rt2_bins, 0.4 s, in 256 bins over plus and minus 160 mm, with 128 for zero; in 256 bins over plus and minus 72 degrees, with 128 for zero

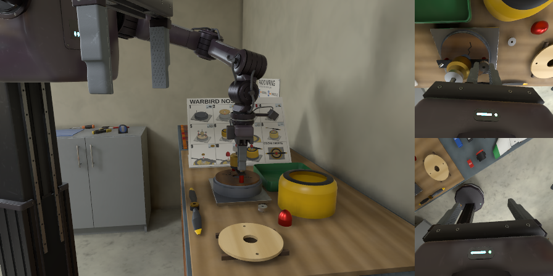R 420 -293 370, 0 0 -100, 0 -100 0, 110. L 445 219 119, -1 0 -100, 30 -95 0, 22. Base. Camera 592 -578 374, -29 93 -21, 95 30 -1

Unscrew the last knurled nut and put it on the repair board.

0 128 128 128 128 128 128 0 128 128 129 128 128 135 233 128 128 128
